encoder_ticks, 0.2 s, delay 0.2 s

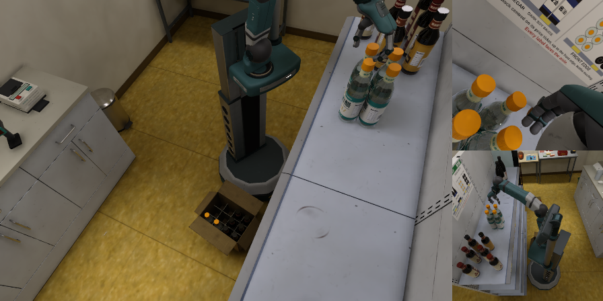R joints -4 1 72 75 -8, 521 46 1538, -6 -9 -99, 98 18 -8, 54, tips 15 12 124, 21 81 125, 4 81 125. Torso joints 789. Base. Camera 900 -599 2104, -49 21 -85, 53 84 -10
1999,2055,2862,2902,1958,54,15,12,124,21,81,125,4,81,125,789,0,0,2048

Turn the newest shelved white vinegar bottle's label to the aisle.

2011,2247,2559,3175,2152,54,15,13,124,21,82,125,4,81,126,789,0,0,2048
